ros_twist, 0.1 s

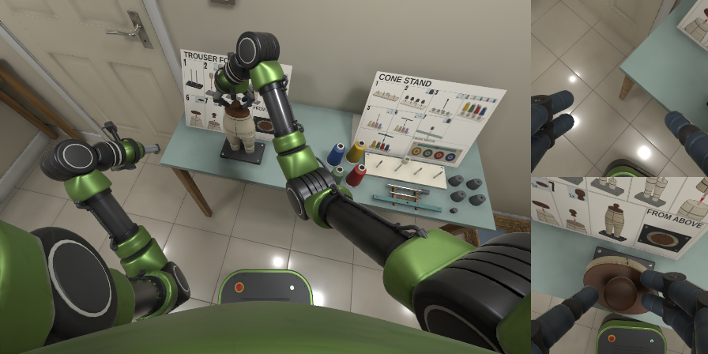R 643 98 1037, 29 3 -96, 15 -99 1, 38, tips 0 -28 145, 12 27 147, -12 27 146. L 471 379 991, 45 21 -87, 42 -91 -1, 82, tips 0 50 145, 12 -49 146, -12 -49 147. Base. Camera 97 2 1595, 46 0 -89, 1 -100 0

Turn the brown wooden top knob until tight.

right_twist: {linear: {x: 0.000, y: 0.000, z: 0.000}, angular: {x: -0.10, y: 0.41, z: 0.41}}
right_gripper: {position: 0.038}
right_thumb: {thumb_x: 0.000, thumb_y: 0.000, thumb_z: 0.000}
right_index: {index_x: 0.000, index_y: 0.000, index_z: 0.000}
right_middle: {middle_x: 0.000, middle_y: 0.000, middle_z: 0.000}
left_twist: {linear: {x: 0.000, y: 0.000, z: 0.000}, angular: {x: 0.00, y: 0.00, z: 0.00}}
left_gripper: {position: 0.082}
left_thumb: {thumb_x: 0.000, thumb_y: 0.000, thumb_z: 0.000}
left_index: {index_x: 0.000, index_y: 0.000, index_z: 0.000}
left_middle: {middle_x: 0.000, middle_y: 0.000, middle_z: 0.000}
cmd_vel: {linear: {x: 0.000, y: 0.000}, angular: {z: 0.00}}
